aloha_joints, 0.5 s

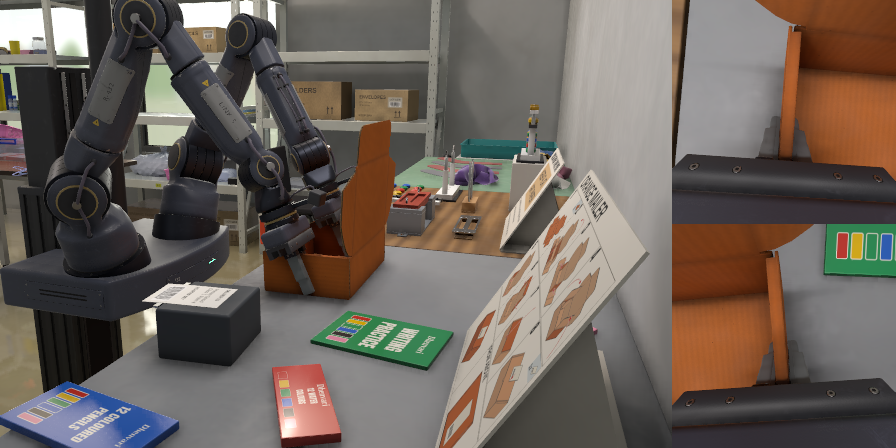R joints -34 36 -26 116 -41 15 51, 489 -131 840, 41 0 -91, -2 -100 0, 9. L joints -34 37 -23 115 -45 15 54, 492 115 840, 42 -1 -91, -2 -100 0, 9. Torso joints 455. Base. Camera 837 -1051 1195, -30 92 -24, 95 31 1
[-0.593, 0.649, -0.408, 2.008, -0.785, 0.263, 0.943, 0.08, -0.601, 0.637, -0.451, 2.022, -0.712, 0.256, 0.886, 0.09, 0.455, 0.000, 0.000, 0.000]

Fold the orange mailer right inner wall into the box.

[-0.439, 0.556, -0.438, 2.070, -0.825, 0.201, 0.825, 0.00, -0.754, 0.741, -0.435, 1.949, -0.709, 0.300, 1.030, 0.00, 0.456, 0.000, 0.000, 0.000]
